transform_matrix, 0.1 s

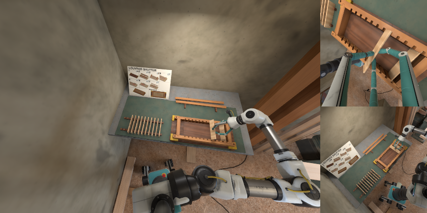R 321 -497 128, 13 43 -90, -32 -84 -45, 17, tips 0 -4 198, 17 11 199, -17 11 199. Base. Camera 115 -26 997, 50 -10 -86, -21 -98 -1
matrix: 0.939 -0.317 0.130 0.321 -0.342 -0.837 0.426 -0.497 -0.026 -0.445 -0.895 0.128; gripper: 0.017; thumb: 0.000 -0.004 0.198; index: 0.017 0.011 0.199; middle: -0.017 0.011 0.199
base: 0.000 0.000 0.000

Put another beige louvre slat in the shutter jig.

matrix: 0.940 -0.308 0.147 0.293 -0.341 -0.814 0.471 -0.576 -0.025 -0.493 -0.870 0.128; gripper: 0.002; thumb: 0.000 0.006 0.194; index: 0.015 0.004 0.198; middle: -0.014 0.003 0.197
